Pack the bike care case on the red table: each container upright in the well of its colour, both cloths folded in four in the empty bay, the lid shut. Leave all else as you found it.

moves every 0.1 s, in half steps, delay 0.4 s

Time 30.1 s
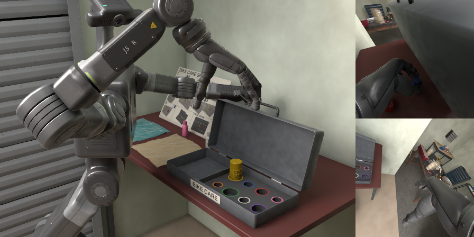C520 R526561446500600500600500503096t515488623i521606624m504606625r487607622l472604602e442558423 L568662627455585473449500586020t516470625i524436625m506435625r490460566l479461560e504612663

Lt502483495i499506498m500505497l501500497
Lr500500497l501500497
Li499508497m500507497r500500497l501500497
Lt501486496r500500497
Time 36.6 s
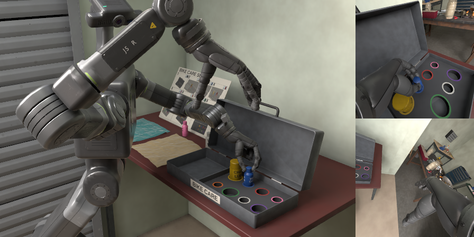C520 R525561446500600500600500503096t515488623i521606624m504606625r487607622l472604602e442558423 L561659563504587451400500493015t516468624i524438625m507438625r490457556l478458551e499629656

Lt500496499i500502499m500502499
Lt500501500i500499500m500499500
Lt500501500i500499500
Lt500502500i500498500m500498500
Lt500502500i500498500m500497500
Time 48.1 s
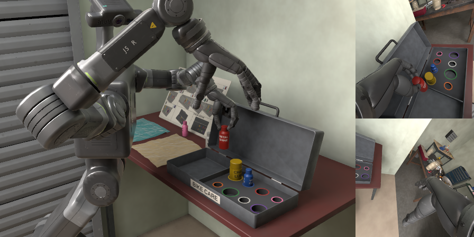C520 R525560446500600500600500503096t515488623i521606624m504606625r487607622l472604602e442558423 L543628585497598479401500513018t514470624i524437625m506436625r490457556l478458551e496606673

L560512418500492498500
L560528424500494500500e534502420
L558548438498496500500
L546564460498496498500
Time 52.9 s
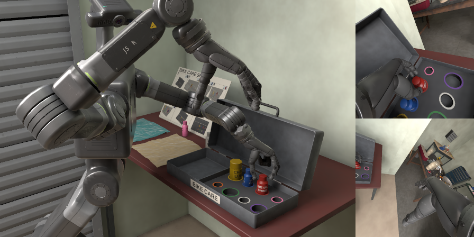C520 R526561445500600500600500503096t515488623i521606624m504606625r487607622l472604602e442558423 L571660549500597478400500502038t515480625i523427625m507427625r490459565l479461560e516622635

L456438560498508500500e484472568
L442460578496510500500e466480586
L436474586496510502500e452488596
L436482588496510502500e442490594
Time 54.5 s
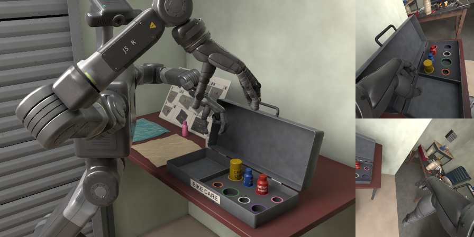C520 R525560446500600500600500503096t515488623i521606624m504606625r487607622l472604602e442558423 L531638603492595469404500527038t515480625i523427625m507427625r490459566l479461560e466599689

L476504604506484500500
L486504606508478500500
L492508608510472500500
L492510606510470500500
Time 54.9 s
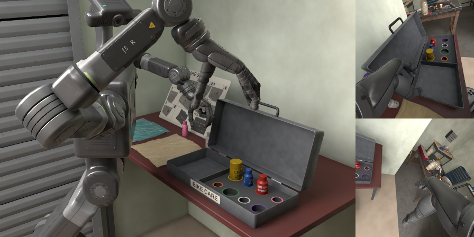C520 R525560446500600500600500503096t515488623i521606624m504606625r487607622l472604602e442558423 L518638622491594467405501530038t515480625i523427625m507427625r490459566l479461560e439579692

L490512606512468500500
L486512604512468500500
L482514604512466500500
L482518598512466502500e482480486
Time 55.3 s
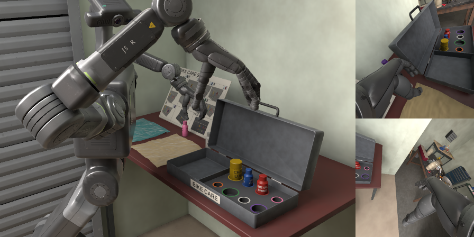C520 R525560446500600500600500503096t515488623i521606624m504606625r487607622l472604602e442558423 L514639642495595471402501517038t515480625i523427625m507427625r490459566l479461560e423568687

L482522596512464504500
L484526592512464504500
L484534588512464504500
L488542580512466504500
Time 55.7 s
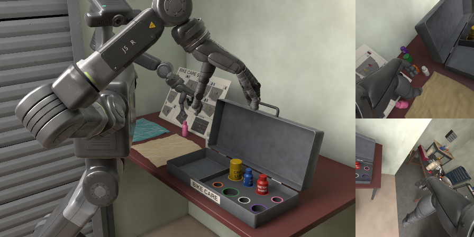C520 R525560446500600500600500503096t515488623i521606624m504606625r487607622l472604602e442558423 L511642667503598479400501490038t515480625i523427625m507427625r490459566l479461560e416561683

L492556556508474502500
L496562532504484500500
L500554514
L502538504
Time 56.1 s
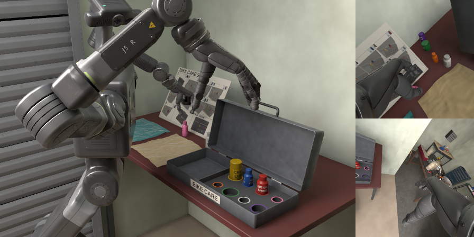C520 R525560446500600500600500503096t515488623i521606624m504606625r487607622l472604602e442558423 L507647685504599487405500468038t515480625i523427625m507427625r490459566l479461560e416559682

L502522498
L502508498500498500500
hold
hold
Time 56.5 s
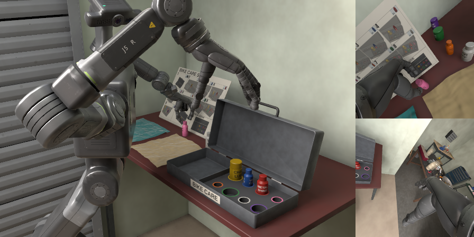C520 R525560446500600500600500503096t515488623i521606624m504606625r487607622l472604602e442558423 L505660696505600492412501453038t515480625i523427625m507427625r490459566l479461560e417568685

hold
hold
hold
L504500498
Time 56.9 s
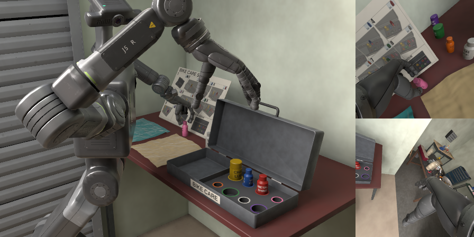C520 R525560446500600500600500503096t515488623i521606624m504606625r487607622l472604602e442558423 L505663696505600492412501452038t515480625i523427625m507427625r490459566l479461560e418570686

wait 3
Lt500494500i500505500m499505500
hold
Lt500494500i500505500m500505500
Lt500494500i500505500m500505500
Lt500495500i500505500m500505500
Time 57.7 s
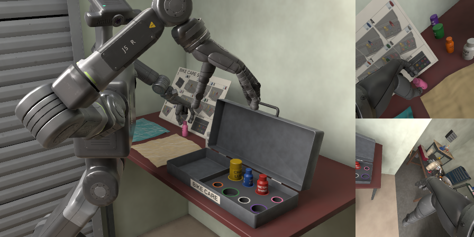C520 R525560446500600500600500503096t515488623i521606624m504606625r487607622l472604602e442558423 L506663696505600492412501452038t515480625i523427625m507427625r490459566l479461560e418570686

Lt500495500i500505500m500505500
Lt500495500i500505500m500505500
Lt500495500i500505500m500505500
Lt500499500i500506500m501500500
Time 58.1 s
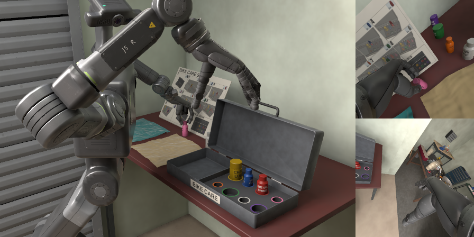C520 R525560446500600500600500503096t515488623i521606624m504606625r487607622l472604602e442558423 L506663696505600492412501452023t515472625i523434626m506434625r490459566l479461560e418570686

Li500506500m500499500
Lt500495498i500502499m500502499
Lt500488496i499502498m499505498r500500499l500500499
Li499502498r500500497l500500497
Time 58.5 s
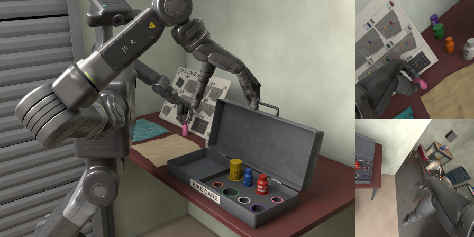C520 R525560446500600500600500503096t515488623i521606624m504606625r487607622l472604602e442558423 L506663696505600492412501452014t516468625i523440626m506438626r490459566l479461560e418570686

Lt501488497i499505498m500506498l501500497
Lr500500497
Lr500500497l501499498
Lm499507498l500500498
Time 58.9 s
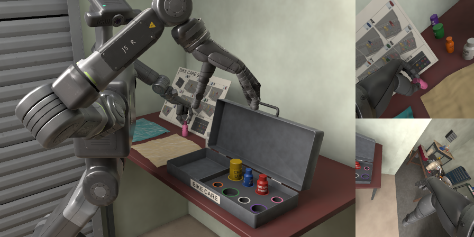C520 R525560446500600500600500503096t515488623i521606624m504606625r487607622l472604602e442558423 L505663696505600492412501452012t515466624i524441625m506438625r490459565l479461559e418570686

Lr500500497l500500498
Ll500500498
L502488498500502502500r499500497l500499498
L502466498e490480492
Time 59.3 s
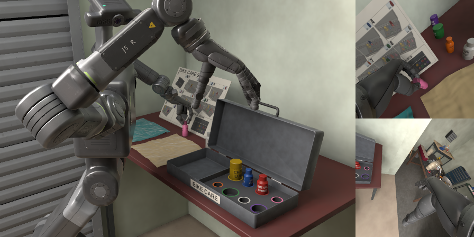C520 R525560446500600500600500503096t515488623i521606624m504606625r487607622l472604602e442558423 L505663696505600492412501452011t515466625i524441625m507438626r491459561l479460556e418570686

L502440488500508502500m500507497r500499498l500499498e484462484
L502418472500520500500
L508420454500528500500
L516434438498534500500t501488497r499499499l500499499
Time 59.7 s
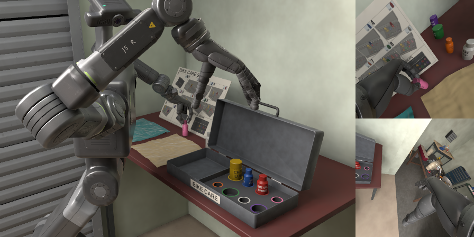C520 R525560446500600500600500503096t515488623i521606624m504606625r487607622l472604602e442558423 L506662696505600492412500453011t515466625i524441625m506438626r490460559l479460553e418569686

L524452424496538500500t501487496i499506498m500508497
L528464420496538500500t502485495i499507498m500508496r500499499e500504502
L528468414496538500500m500509496r500499499e502520510
L528472412494536500500
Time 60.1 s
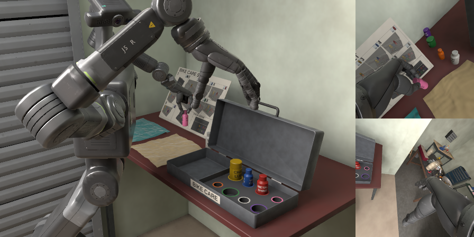C520 R525560446500600500600500503096t515488623i521606624m504606625r487607622l472604602e442558423 L506648691503600492407500463011t515466625i524441625m506439626r490459557l479459552e416559682

L526476406494536500500t501485495
L526480400494538500500t500490497i499505498m500507497
L522482396494538500500
L516484394492536502500
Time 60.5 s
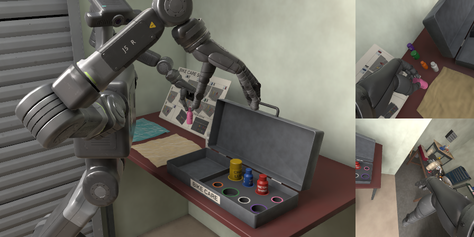C520 R525560446500600500600500503096t515488623i521606624m504606625r487607622l472604602e442558423 L511638671500599489400499494010t516465625i524442625m506439626r490458556l478458551e417557682

L514486394492534502500
L516490392494530502500
L522492396494524502500
L530494398496516502500
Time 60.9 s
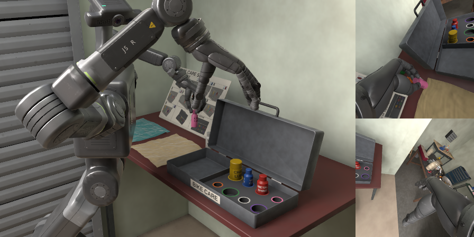C520 R525560446500600500600500503096t515488623i521606624m504606625r487607622l472604602e442558423 L516634650497599486402500521011t516466625i524442625m506439625r490457556l478458551e423563686

L540498400
L550500404
L556498406500494498500e640608466
L558498406502490498500e642588448
